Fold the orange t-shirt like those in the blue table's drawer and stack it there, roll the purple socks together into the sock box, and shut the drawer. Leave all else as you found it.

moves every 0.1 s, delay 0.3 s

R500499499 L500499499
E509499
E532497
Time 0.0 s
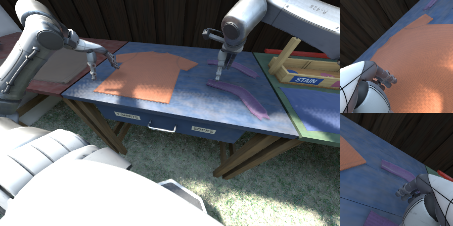C550 R559568372500600500550500587104t509490633i525612635m507613635r489613631e609528289 L427570375500600500450500413104t509510633i525388635m507387635r489387631e364569300 E530550

E566495
E600492
E627490
E640489
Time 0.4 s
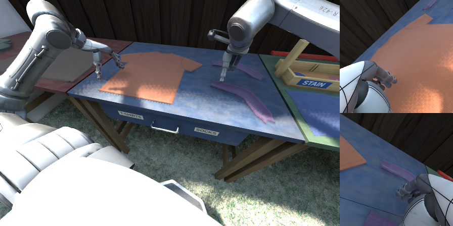C550 R563568370500600500553500585104t509490633i525612635m507613635r489613631e611528286 L432570377500600500447500415104t509510633i525388635m507387635r489387631e367569305 E532549

R500499498 E639489
E623490
E593492
E556495
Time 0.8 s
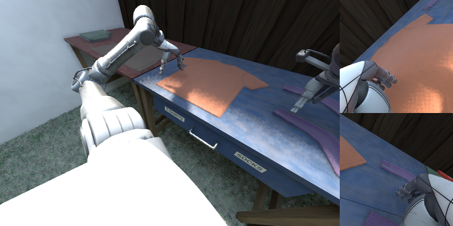C547 R618569327500600499585500552104t509490633i525612635m507613635r489613631e623528230 L504570392500600500415500448104t509510633i525388635m507387635r489387631e414570357 E558547

hold
hold
hold
hold
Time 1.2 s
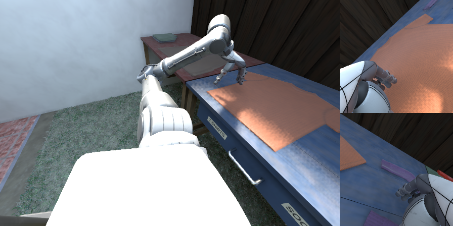C545 R648570264500600500600500509104t509490633i525612635m507613635r489613631e610529176 L575571374500600500400500491104t509510633i525388635m507387635r489387631e478571383 E585545

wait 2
R499498499 L499498499
R499494499e500496502 L499494499e501495500
R499487499e500489502 L499486499e501487500
R499479499e500481502 L499478498e501480500
R499473499e500476502 L499473498e501475501
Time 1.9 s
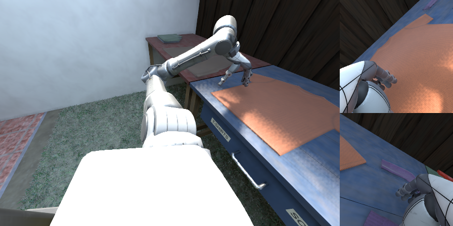C545 R649570261500600499600500507104t509490633i525612635m507613635r489613631e609529174 L578571372500600500400500493104t509510633i525388635m507387635r489387631e481571383 E586545

R499472499e500475502 L499472499e502474501
R499473499e500476502 L499472500e501474501
R499475499e500477502 L499474499e501475500
R499475499e500477501 L499476499e500476500
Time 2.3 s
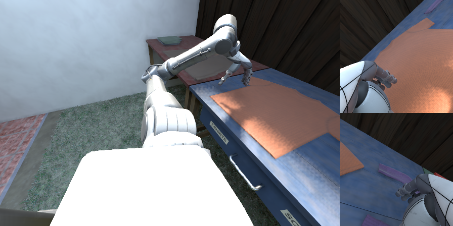C545 R649569261500600500600500507104t509490633i525612635m507613635r489613631e609529174 L578570372500600500400500493104t509510633i525388635m507387635r489387631e482570383 E586545

R499476499e500478501 L499476499e500477500
R499478499e500479501 L499478499e500478500
R499483499e501483501 L499483499e499481499
Re501491502 L499491499e499489499
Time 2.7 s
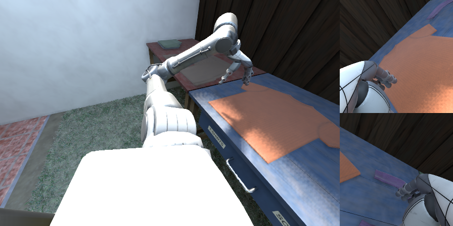C545 R649568261500600500600500507104t509490633i525612635m507613635r489613631e609527174 L578570372500600500400500493104t509510633i525388635m507387635r489387631e482568383 E586545

R499497499
hold
hold
hold
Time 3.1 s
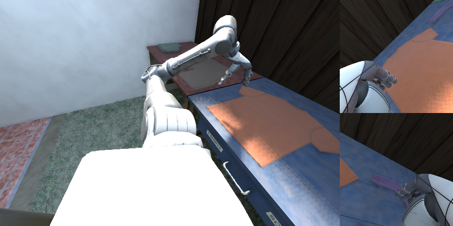C545 R649570261500600500600500507104t509490633i525612635m507613635r489613631e609529174 L578572372500600500400500493104t509510633i525388635m507387635r489387631e481571383 E586545

hold
B497502501
B491506504
B482511508
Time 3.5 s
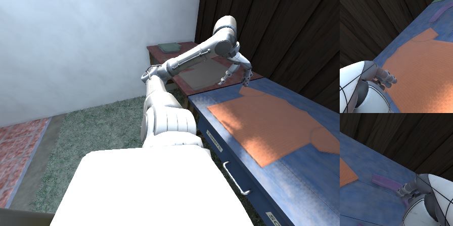C545 R649570261500600500600500507104t509490633i525612635m507613635r489613631e609529174 L578571372500600500400500493104t509510633i525388635m507387635r489387631e481571383 E586545

B473516512
B466520516
B459524519
B453528522
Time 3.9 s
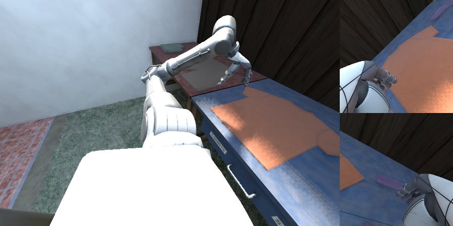C545 R648570262499600500600501507104t509490633i525612635m507613635r489613631e609529173 L577571373500600500400500493104t509510633i525388635m507387635r489387631e482571383 E586545

B447532524
B443534526
B440535527
B438536528
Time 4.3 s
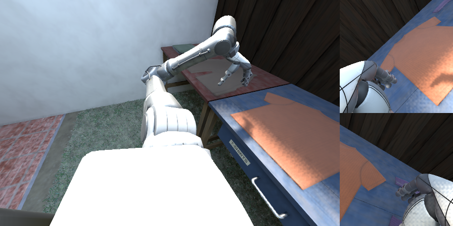C545 R648570262500600500600500507104t509490633i525612635m507613635r489613631e611529171 L577571373500600500400500493104t509510633i525388635m507387635r489387631e484571382 E586545

B437537529
B438536529
R499499499 B440535528
B442534526
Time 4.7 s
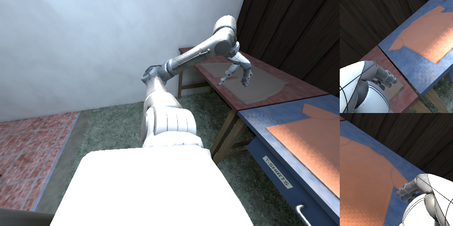C545 R649570261500600499600500507104t509490633i525612635m507613635r489613631e612529170 L578571372500600500400500493104t509510633i525388635m507387635r489387631e486571381 E586545

B446532524
B452528522
B458525520
B465521516
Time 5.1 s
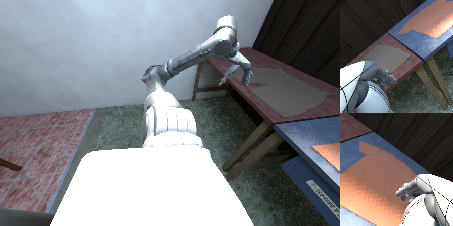C545 R649570261500600499600500507104t509490633i525612635m507613635r489613631e612529171 L578571372500600500400500493104t509510633i525388635m507387635r489387631e486571381 E586545

B473517513
B481512509
B489507505
hold
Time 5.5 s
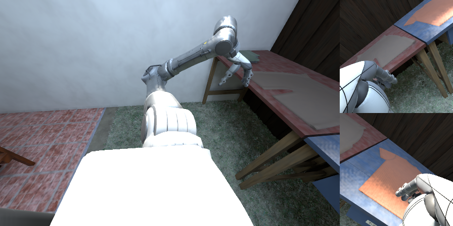C545 R649570261500600499600500507104t509490633i525612635m507613635r489613631e611529172 L578571372500600500400500493104t509510633i525388635m507387635r489387631e484571382 E586545

hold
hold
hold
hold
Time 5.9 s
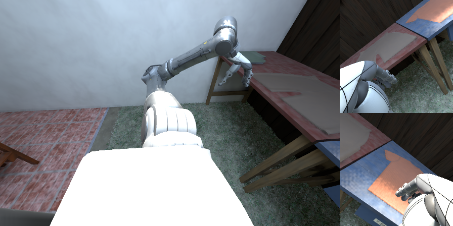C545 R649570261500600499600500507104t509490633i525612635m507613635r489613631e609530173 L578571372500600500400500493104t509510633i525388635m507387635r489387631e482571383 E586545

E495500
R500500498 E479500
R500500498 E452499
E420497
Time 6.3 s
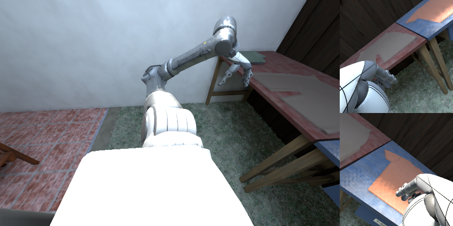C545 R649570261500600499600500507104t509490633i525612635m507613635r489613631e609529173 L578571372500600500400500493104t509510633i525388635m507387635r489387631e481571383 E586545

E389496
E364495
E345495
E335495
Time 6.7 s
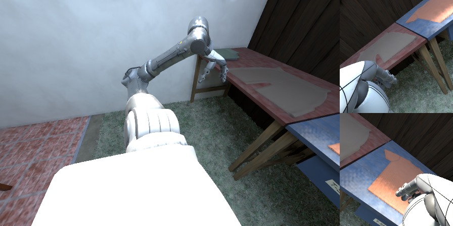C545 R640570291500600499596500527104t509490633i525612635m507613635r489613631e619530197 L547571385500600500404500473104t509510633i525388635m507387635r489387631e450571375 E574545

E334495
E341495
E357495
E380496
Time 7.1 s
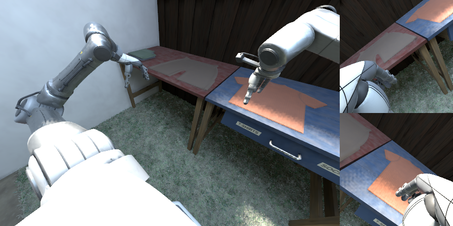C544 R576571362500600500561500579104t509490633i525612635m507613635r489613631e616530273 L446572382500600500439500421104t509510633i525388635m507387635r489387631e374571316 E537543

E409497
E443498
hold
hold
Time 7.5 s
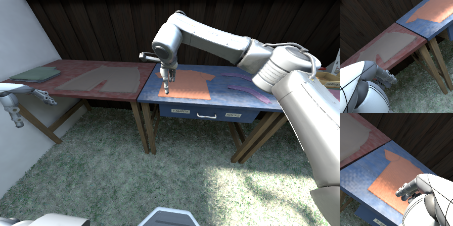C543 R499571382500600500511500599104t509490633i525612635m507613635r489613631e578530326 L376572332500600500488500401104t509510633i525388635m507387635r489387631e348572239 E506542

hold
hold
hold
hold
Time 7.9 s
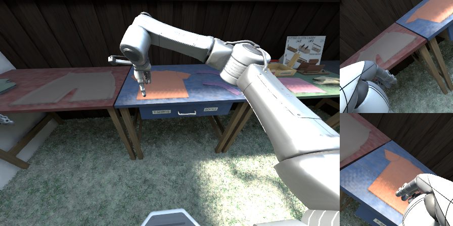C542 R469571378501600500492500600104t509490633i525612635m507613635r489613631e557530339 L359572305500600500508500400104t509510633i525388635m507387635r489387631e350572208 E495542

hold
R501499499500500501500
R499502498499501503500
R495505497498502507500e502506501
R491509495496503512500e506507501
R488512492494504516500e507512502
R485514489492506521500e512515502
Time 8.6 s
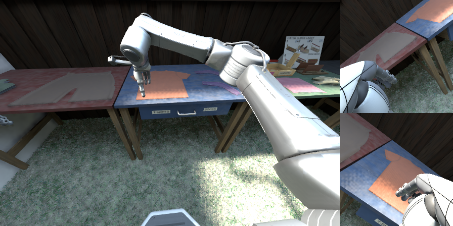C542 R468572378498600499492501600104t509490633i525612635m507613635r489613631e558531340 L359572305500600500508500400104t509510633i525388635m507387635r489387631e350572208 E495542

R482514486489508525500e514518502
R481514484485510529500e515521502
R481512481481512532500e519524501
R481509478476515535500e522527500
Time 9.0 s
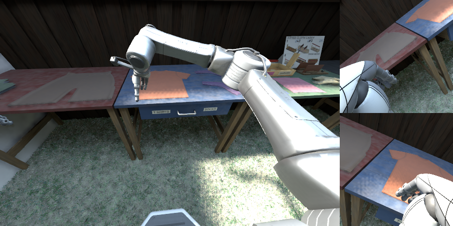C542 R462576375477597492497507600104t509490633i525612635m507613635r489613631e561535340 L359572305500600500508500400104t509510633i525388635m507387635r489387631e350572208 E495542

R483504477471517537500e523529499
R486499476465519539500e526532497
R491494478460520540500e528534495
R498490481455522540500e529535493
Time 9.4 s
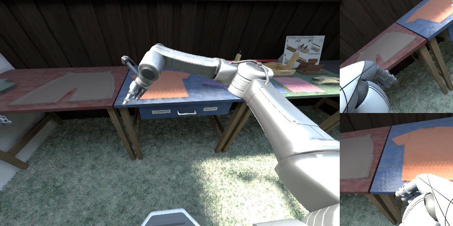C542 R450581366431568476506538592104t509490633i525612635m506613635r489613631e569544340 L359572305500600500508500400104t509510633i525388635m507387635r489387631e350572208 E495542

R505488486450523540500e530536491
R513484493445522541500e529534489
R521485499441522541500e531535486
R530489506438521541500e531537483
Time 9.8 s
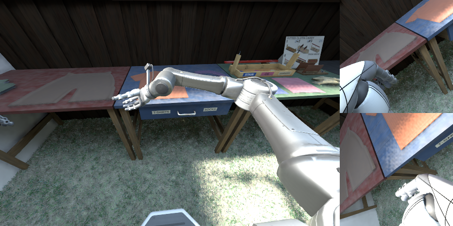C542 R445577358403514478498579561104t509490633i525612635m506613635r489613631e579556339 L359573305500600500508500400104t509510633i525388635m507387635r489387631e350572208 E495542

R537494510437520541500
R543501515437519541500e530539478
R548508516438518542500e528540476
R552514517440517543500e528538474
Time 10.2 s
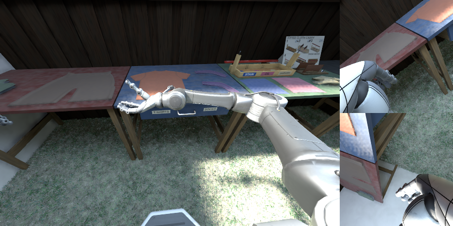C542 R455568361417455533448584485104t509490633i525612635m506613635r489613631e592568334 L359572305500600500508500400104t509510633i525388635m507387635r489387631e350572208 E495542

R555521516442517544500e526532474
R557526515446518544500e525527474
R558531512451518543500e523523474
R558534509457519542500e521521475
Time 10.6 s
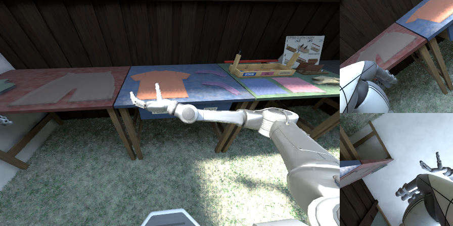C542 R477573371458472586409510459104t509490633i525612635m506613635r489613631e604580325 L359572305500600500508500400104t509510633i525388635m507387635r489387631e350572208 E495542

R557536505462520540500e519518476
R554535501467520537500e517514478
R550533498472520533500e515512479
R546531495477520529500e512512481
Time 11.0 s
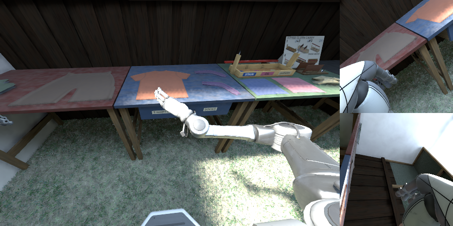C542 R498586376482516597417445494104t509490633i525612635m506613635r489613631e614589314 L359572305500600500508500400104t509510633i525388635m507387635r489387631e350572208 E495542

R542529493481519526500e510511483
R537525492485517522500e509508486
R530520492488514517500e507505489
R524515493491512513500e505504492
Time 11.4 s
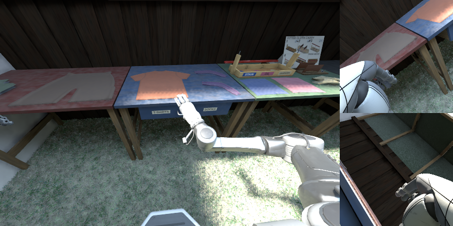C542 R521603375492552585461420545104t509490633i525612635m506613635r489613631e621594305 L359572305500600500508500400104t509510633i525388635m507387635r489387631e350572208 E495542

R517510495494509509500e503503494
R511507496497506505500e501502497
Re500501499
hold
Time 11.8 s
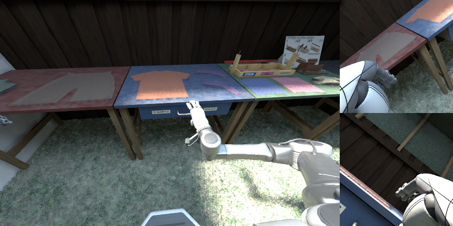C542 R532611372492562578488422561104t509490633i525612635m506613635r489613631e625595300 L359572305500600500508500400104t509510633i525388635m507387635r489387631e350572208 E495542

hold
hold
hold
R501498499
hold
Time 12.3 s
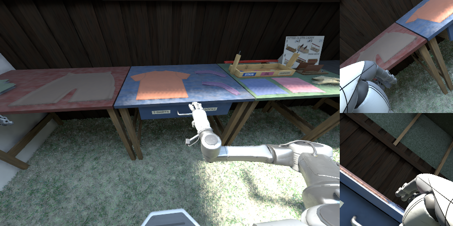C542 R534613371494564576494423564104t509490633i525612635m506613635r489613631e625596299 L359573305500600500508500400104t509510633i525388635m507387635r489387631e350572208 E495542

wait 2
R501501501t500503501i500497501m500497500r500497500
R501503503t501506501i500494501m500493500r500493500
R501505505t501509500i500491500m500490500r500490500
R500505506t502510500i500490500m500489500r500489500
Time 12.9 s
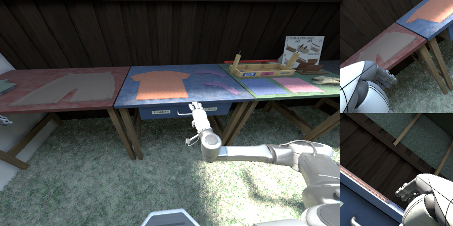C542 R534613371494564577494423564104t509490633i525612635m506613635r489613631e625596299 L359573305500600500508500400104t509510633i525388635m507387635r489387631e350572208 E495542

R500505507t502509500i500491499m500489500r500490500
R500506507t502510500i500491500m500489500r500490500
R500507508t502510500i500490500m500489500r500489500
R500507508t502511500i500489500m500489500r500489500
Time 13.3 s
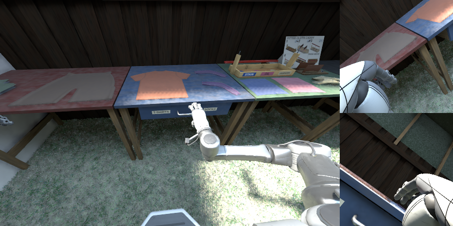C542 R534615373494564576494423564087t510499634i525602636m506603635r489603631e625597299 L359573305500600500508500400104t509510633i525388635m507387635r489387631e350572208 E495542

R500507509t502510500i500489500m500489500r500489500
R500507509t502510500i500489500m500489500r500489500
R500508509t502509500i500489500m500489500r500489500e497500504
R500508509t501509500i500489500m500493500r500490500
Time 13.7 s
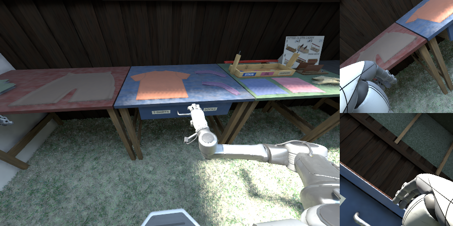C542 R534618377494564576494423564062t512511634i525590636m506589635r489590631e623598300 L359573305500600500508500400104t509510633i525388635m507387635r489387631e350572208 E495542

R500508510t501509500i500495500m500495500r500495500
R500508510t500499500i500499500m500499500r500497500
R500509510t500508498i500494498m500495499
R500509509499500501500t500499500i500498500m500499500
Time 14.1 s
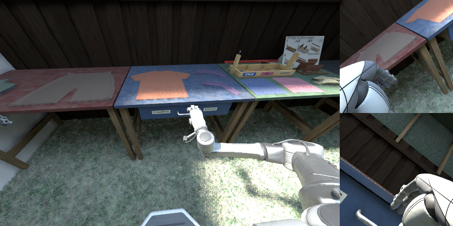C542 R533622381494564577494423564035t514524634i525575636m506575635r489575631e622598301 L359572305500600500508500400104t509510633i525388635m507387635r489387631e350572208 E495542

R500508509t500503500m500498500
R500508510t500508498i499496499m500498499
R500508510t500499500i500501500m500499500
R500508509t500501500i500499500e495500505
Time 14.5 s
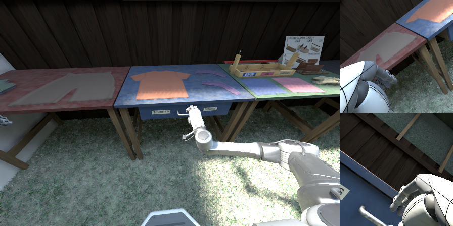C542 R533625385493564576495423564026t515529633i525571635m506572635r489573631e620600302 L359572305500600500508500400104t509510633i525388635m507387635r489387631e350572208 E495542

R500507508t500507499i500496499m500498500
R500507508t500498501i500501500m500501500
R500506508t500498501
R500505508
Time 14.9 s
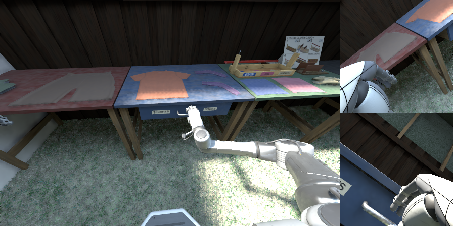C542 R533629390493565576495424564025t515530633i525571635m506571635r489573631e618601303 L359572305500600500508500400104t509510633i525388635m507387635r489387631e350572208 E495542

R500505507
R500505506
R500505505
R500504505
